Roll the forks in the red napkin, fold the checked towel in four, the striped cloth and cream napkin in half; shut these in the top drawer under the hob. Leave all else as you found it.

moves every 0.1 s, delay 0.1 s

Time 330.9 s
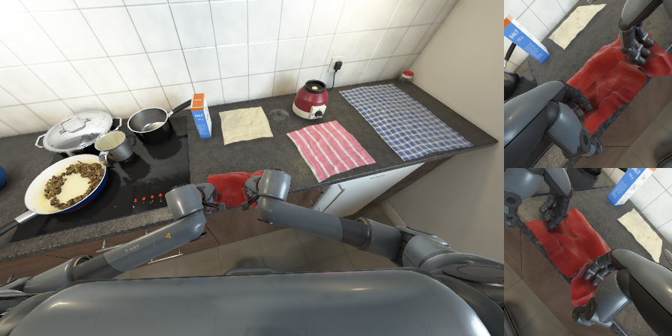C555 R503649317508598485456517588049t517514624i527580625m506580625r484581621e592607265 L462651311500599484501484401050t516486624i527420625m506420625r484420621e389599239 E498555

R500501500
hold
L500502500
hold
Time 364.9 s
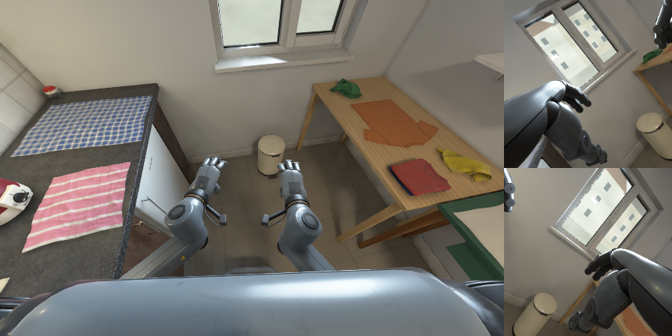C555 R527630328501582558502442582075t517501624i528592625m506593625r483593621e580613208 L471630330510582557485558420075t516499624i528408625m506408625r483407621e402608218 E498555

B522500492
B530500490
B537500488
B544499485
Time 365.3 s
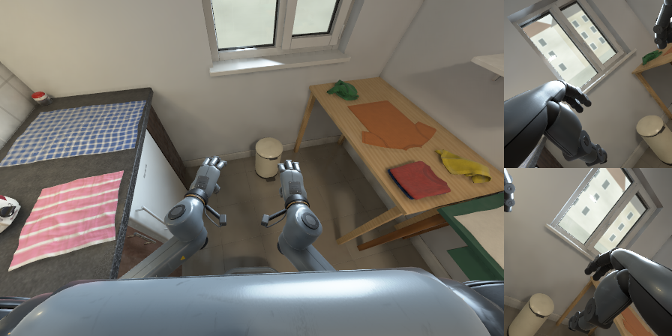C555 R527630328501582558502442582075t517501624i528592625m506593625r483593621e580613207 L471630330510582557485558420075t516499624i528408625m506408625r483407621e402608216 E498555

B550499483
B555499482
B559499481
L501500501 B563499478
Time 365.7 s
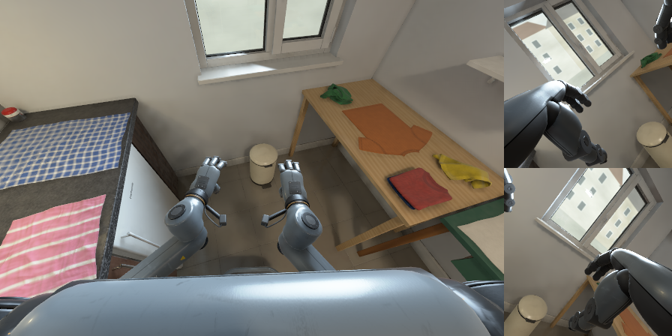C555 R527630328501582558502442582075t517501624i528592625m506593625r483593621e580613206 L471630330510582557485558420075t516499624i528408625m506408625r483407621e402608214 E498555

B566499478
B568499477
B570498476
R501500500 B571498475
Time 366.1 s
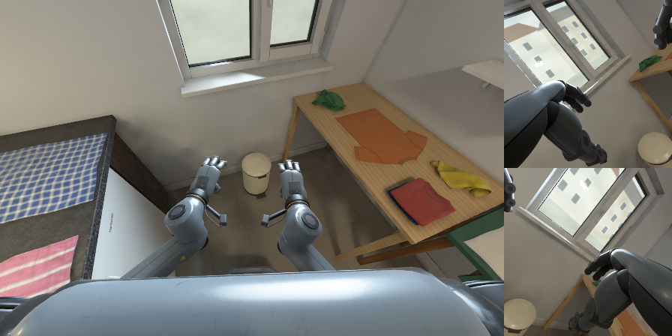C555 R527630327501582558502442582075t517501624i528592625m506593625r483593621e580613205 L471630330510582557485558420075t516499624i528408625m506408625r483407621e402608213 E498555

B571498477
B569498478
B567498478
B565499479
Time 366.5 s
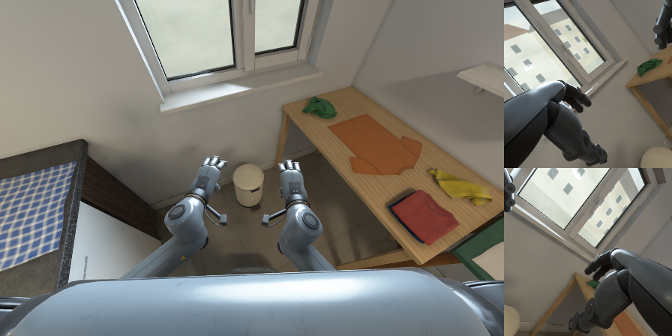C555 R528630327501582558502442582075t517501624i528592625m506593625r483593621e580613208 L471630330510582556485557420075t516499624i528408625m506408625r483407621e402608217 E498555

B561499481
B557499481
B552499481
R500499499 B546499484
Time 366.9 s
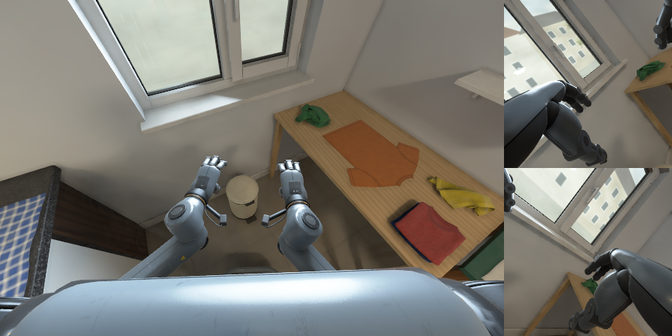C555 R528630327501582557502443582075t517501624i528592625m506593625r483593621e580613207 L471630330510582556485557419075t516499624i528408625m506408625r483407621e402608217 E498555

B539499487
L500499498 B533499490
B526499493
B518500495
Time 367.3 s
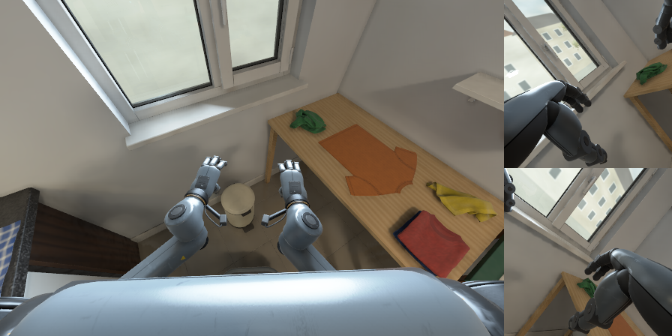C555 R527630327501582557502442582075t517501624i528592625m506593625r483593621e580613206 L471630330510582556485557419075t516499624i528408625m506408625r483407621e402608215 E498555

B511500497
B504500499
B501500502
B502500507
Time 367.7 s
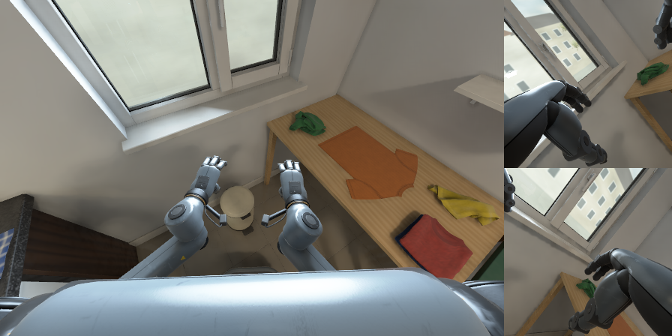C555 R527630327501582558502442582075t517501624i528592625m506593625r483593621e580613208 L471630330510582556485557419075t516499624i528408625m506408625r483407621e402608217 E498555

B505500514
B507500521
R499501502 L499501502 B508500528
B510500533
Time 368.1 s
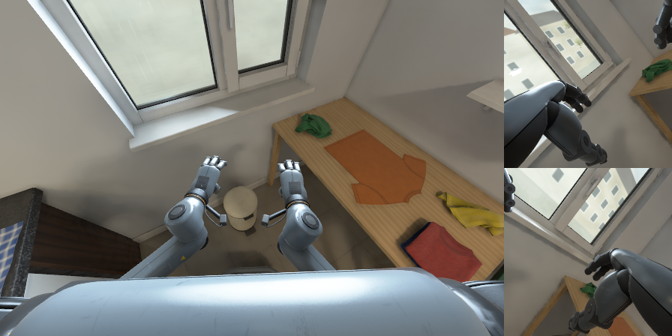C555 R527630327501582558502442582075t517501624i528592625m506593625r483593621e579613207 L471630330510582557485557420075t516499624i528408625m506408625r483407621e402608218 E498555

B512500538
B513500543
B515500548
L499501501 B517501554
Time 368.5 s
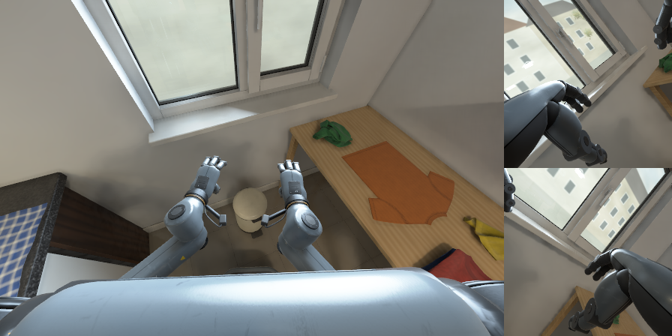C555 R527630327501582558502442582075t517501624i528592625m506593625r483593621e579613206 L471630330510582557485558420075t516499624i528408625m506408625r483407621e402608219 E498555

R499500501 B518501559
L499500500 B519501563
B520501566
B522501571
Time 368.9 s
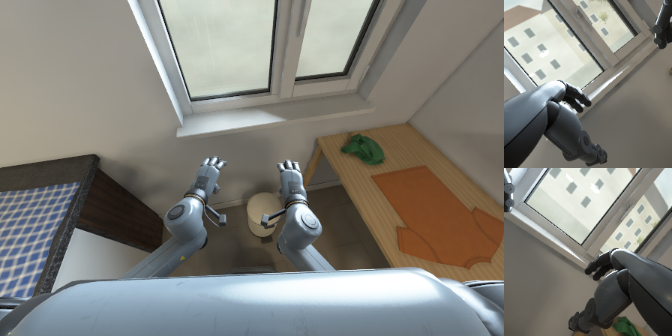C555 R527630327501582558502442582075t517501624i528592625m506593625r483593621e579613205 L470630330510582557485557420075t516499624i528408625m506408625r483407621e402608219 E498555

B523502575
B524502578
B524502580
R499500500 B525502581
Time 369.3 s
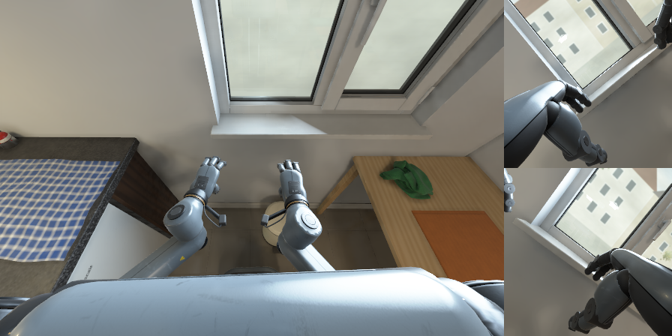C555 R527630327501582558502442582075t517501624i528592625m506593625r483593621e579613205 L470630330510582557485557420075t516499624i528408625m506408625r483407621e401608219 E498555

L499500499 B526502583
B526502585
B526503587
R499500500 B527503587
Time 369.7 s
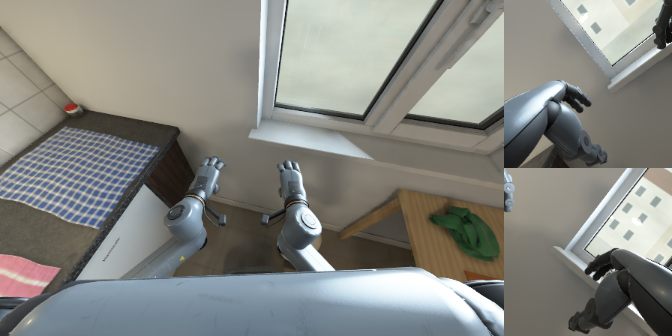C555 R527630327501582558502442582075t517501624i528592625m506593625r483593621e579613204 L470630330510582557485557420075t516499624i528408625m506408625r483407621e401608219 E498555

B527503585
B527503584
B527503585
B527503583
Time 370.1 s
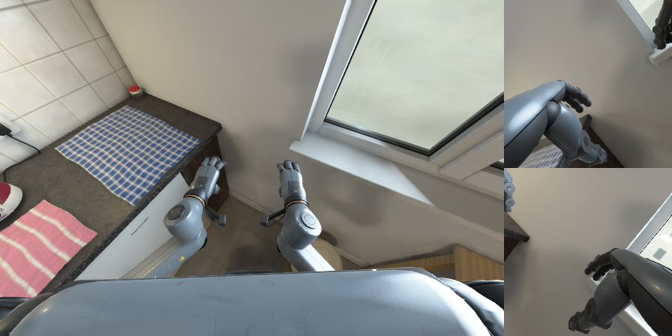C555 R527630327501582558502442582075t517501624i528592625m506593625r483593621e579613204 L470630330510582557485557420075t516499624i528408625m506408625r483407621e401608219 E498555

B526503581
B526503579
B525503577
B524502574
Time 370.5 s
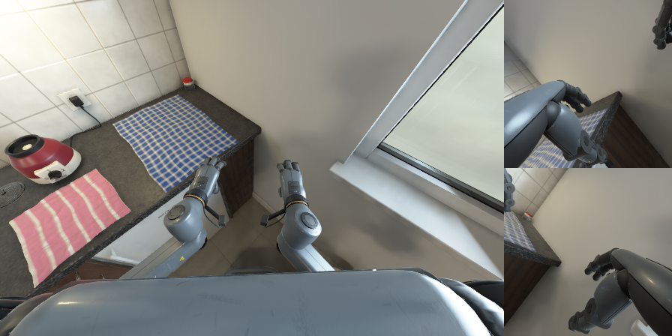C555 R527630328501582558502442582075t517501624i528592625m506593625r483593621e579613205 L470630330510582557485557420075t516499624i528408625m506408625r483407621e402608219 E498555

B523502572
B522502570
B521502568
B520502564
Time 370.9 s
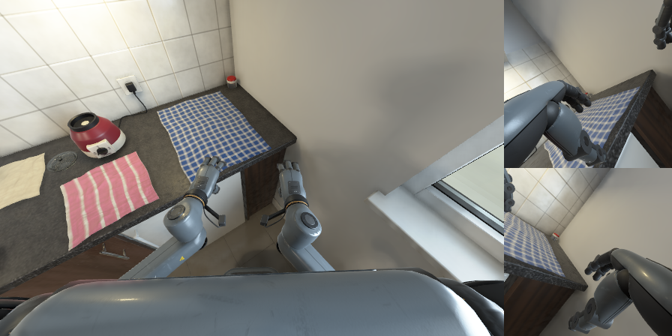C555 R527630327501582558502442582075t517501624i528592625m506593625r483593621e579613205 L470630330510582557485557420075t516499624i528408625m506408625r483407621e401608218 E498555

B519502560
B518502555
R501500499 L501500500 B516502551
B514502546
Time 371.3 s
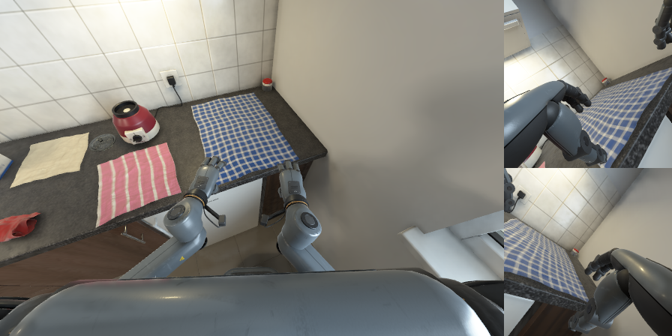C555 R527630327501582558502442582075t517501624i528592625m506593625r483593621e579613206 L470630330510582557485557420075t516499624i528408625m506408625r483407621e402608218 E498555

B513502542
L500499499 B512502537
B510502532
B508501526
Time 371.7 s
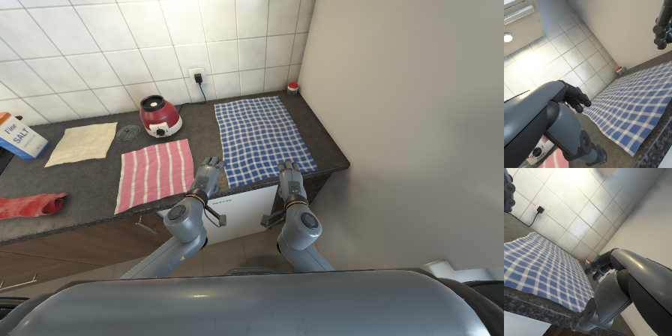C555 R527630327501582558502442582075t517501624i528592625m506593625r483593621e579613208 L471630330510582557485557420075t516499624i528408625m506408625r483407621e402608217 E498555

B506501521
R501499499 B504501516
L501500500 B503501511
L501500500 B501501506
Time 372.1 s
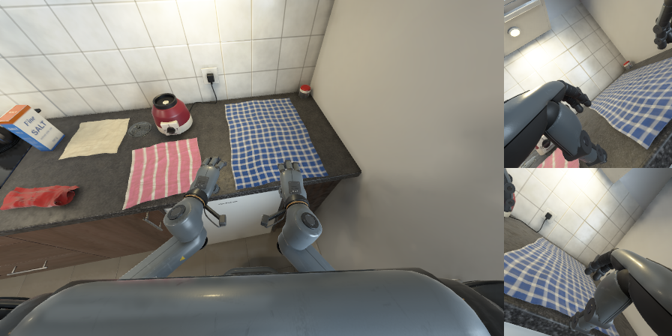C555 R527630327501582558502442582075t517501624i528592625m506593625r483593621e579613208 L471630330510582557485557420075t516499624i528408625m506408625r483407621e402608217 E498555

hold
hold
hold
hold
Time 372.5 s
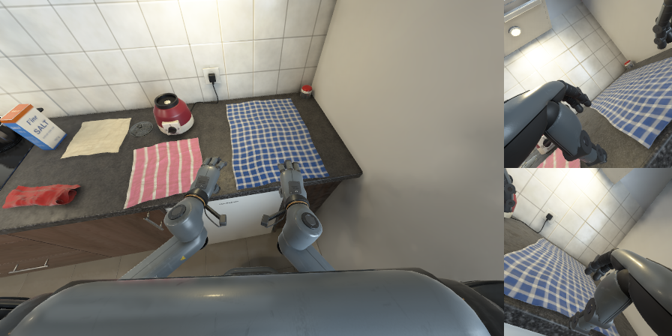C555 R527630327501582558502442582075t517501624i528592625m506593625r483593621e579613208 L471630330510582557485558420075t516499624i528408625m506408625r483407621e402608218 E498555

hold
hold
hold
hold
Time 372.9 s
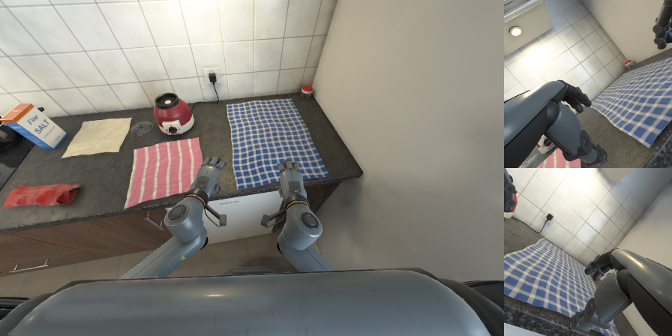C555 R527630327501582558502442582075t517501624i528592625m506593625r483593621e579613208 L471630330510582557485557420075t516499624i528408625m506408625r483407621e402608217 E498555

R516506504 L506505499 B500500500
R531512509501499500500 L512511499501499500500
R537514511501498500500 L515513499501498500500
R538513511501498500500 L516514498501498500500
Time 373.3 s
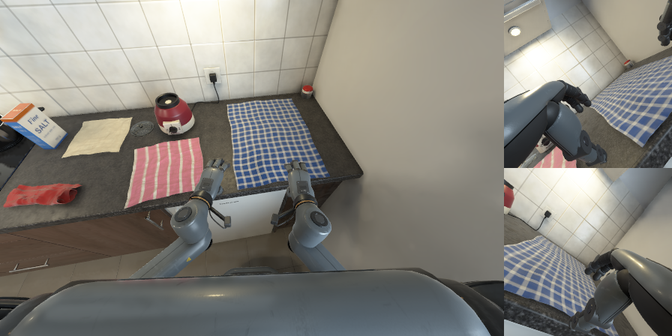C555 R538634331501581558500442581075t517501624i528592625m506593625r483593621e585610207 L475634329509581557486558420075t516499624i528408625m506408625r483407621e407611217 E498555

R538514510501498500500e517489498 L514514498501498500500
R536513509e514491498 L513513498501498499500
R536513510501499500500e508494498 L513513498501499499500
R536514511502499500500e502497498 L514513499501499500500
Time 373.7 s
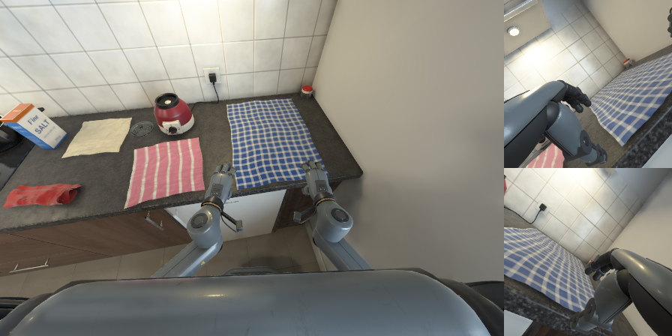C555 R552639334499581559499441581075t517501624i528592625m506593625r483593621e591607207 L480639329508580559489560420075t516499624i528408625m506408625r483407621e412614216 E498555

R537514511502498500500e496501498 L514513499501498500500
R536513510e488507498 L514513499501498500500
R536513510501499500500 L514513498501499500500
R533512510501499500500 L512512498501499499500
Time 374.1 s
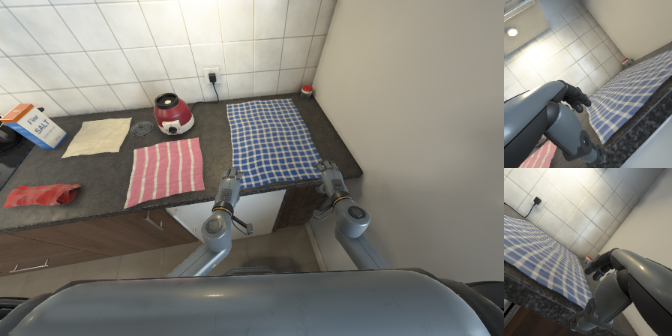C555 R568645339497579561497439579075t517501624i528592625m506593625r483593621e589607206 L486645328507579560490561421075t516499624i528408625m506408625r483407621e418617216 E498555

R520508506 L507508499
hold
R501500500 L500500500500500500500
hold
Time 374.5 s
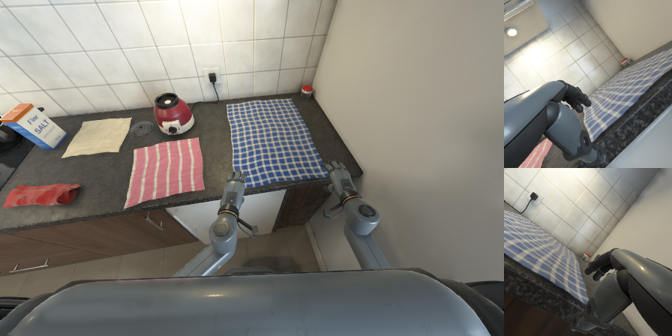C555 R576647341497579561496438579075t517501624i528592625m506593625r483593621e581612206 L489647328507579561492562422075t516499624i528408625m506408625r483407621e421618216 E498555

R500501500 L499501500
R499508501 L499508502
R499514503 L499516503
R498516504 L499518503
